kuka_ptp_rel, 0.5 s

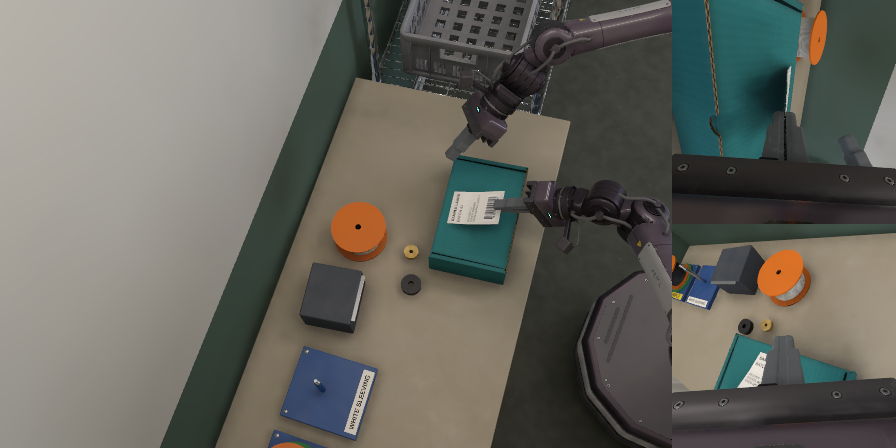R joints 53 14 -60 51 -39 -5 -108, 675 39 185, 40 64 -66, 54 -74 -39, 0. L joints 13 14 -65 80 58 -38 -63, 550 82 122, 87 17 -47, 46 9 88, 0. Torso joints 897. Base. Camera 424 691 1441, 29 -30 -91, -88 -45 -14

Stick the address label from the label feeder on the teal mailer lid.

R: PTP_REL {A1 -3.89, A2 -6.33, A3 -2.89, A4 -1.08, A5 3.13, A6 -5.41, A7 -2.47}
L: PTP_REL {A1 -0.94, A2 -1.58, A3 -0.39, A4 -5.17, A5 -1.04, A6 3.35, A7 3.36}
L: GRIP(0.1)
